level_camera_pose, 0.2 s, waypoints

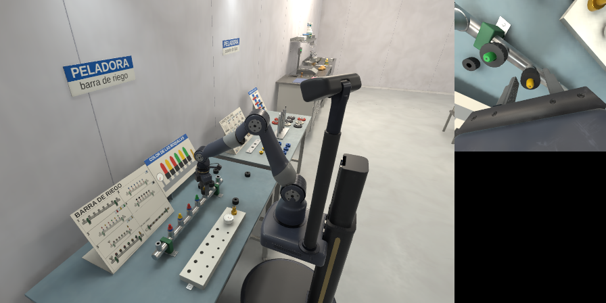R -131 818 1087, -1 100 0, 49 0 -87, 54. Base. Camera 925, 0 47 88, 100 1 0
R467704522499600500549500413054 B500500500

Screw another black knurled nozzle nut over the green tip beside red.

R467704522499600500550500413054 B500499500
